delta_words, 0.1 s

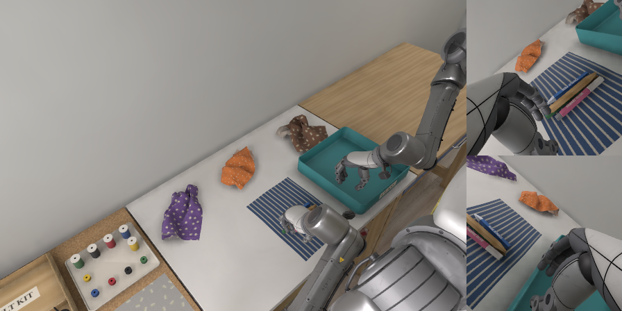R 339 876 745, -2 100 -3, -76 0 65, 39, tips 14 23 134, 25 78 136, 6 78 135, -11 78 131. L 158 907 585, 5 100 4, 51 1 -86, 39, tips 14 -23 134, 25 -78 136, 7 -78 135, -11 -78 131. Base. Camera 1783, -4 70 71, 100 5 0

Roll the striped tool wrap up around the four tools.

R left 18 down 5 near 9 cw 1 tipleft 1 close 4t500506499i500498499m500498499r500499500 L left 10 down 3 away 1 tipaway 1 ccw 1 tipright 1 close 8t500492499i499505499m500503499r500501500 B500500500
